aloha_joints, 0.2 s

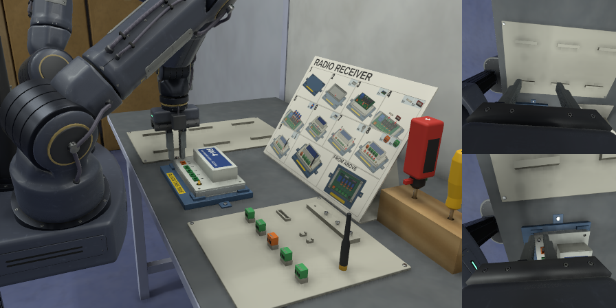R joints -24 62 33 100 -54 56 0, 333 119 42, 0 0 -100, 100 0 0, 17. L joints 17 11 6 108 -24 59 -89, 393 327 166, 0 0 -100, 100 -1 0, 72. Torso joints 522. Base. Camera 82 -869 443, 35 86 -37, 93 -37 0
[0.298, 0.198, 0.107, 1.892, -0.427, 1.022, -1.552, 0.65, -0.424, 1.077, 0.578, 1.737, -0.949, 0.985, -0.004, 0.15, 0.522, 0.000, 0.000, 0.000]

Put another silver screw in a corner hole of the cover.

[0.297, 0.197, 0.108, 1.892, -0.428, 1.022, -1.552, 0.65, -0.422, 1.039, 0.603, 1.731, -0.913, 1.025, -0.026, 0.21, 0.522, 0.000, 0.000, 0.000]
